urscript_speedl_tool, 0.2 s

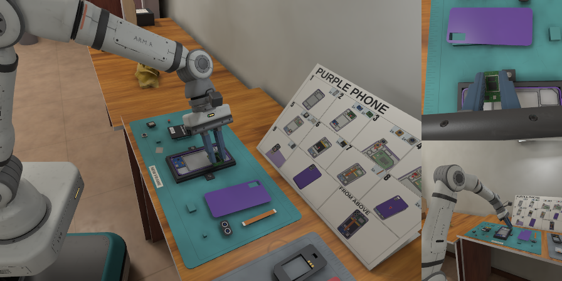R 45 458 468, 30 83 -47, -87 4 -49, 18. Base. Camera 513, 4 66 75, 100 -6 0

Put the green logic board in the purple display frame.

speedl(in_tool([-0.088, -0.072, -0.025, -0.22, -0.02, 0.08]), a=5)
rq_move(219)
set_base([0.000, 0.000, 0.00])
